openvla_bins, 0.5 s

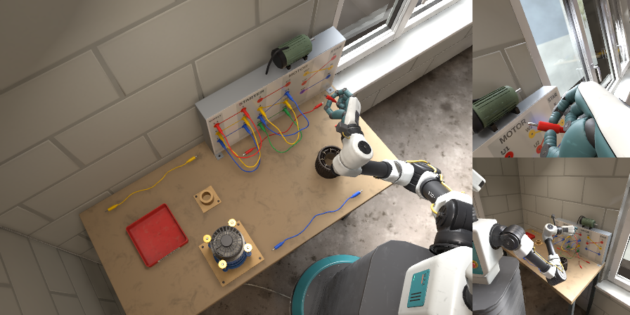R 298 -189 1238, -54 -47 70, 63 -78 -3, 1, tips 16 34 107, 19 56 108, 7 45 63, -10 43 56, -22 42 51. Base. Camera 1418, -5 -39 -92

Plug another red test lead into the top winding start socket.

76 150 113 104 82 90 0 128 128 128 128 128 128 128 128 128 128 128 128 128 128 128 128 128 128
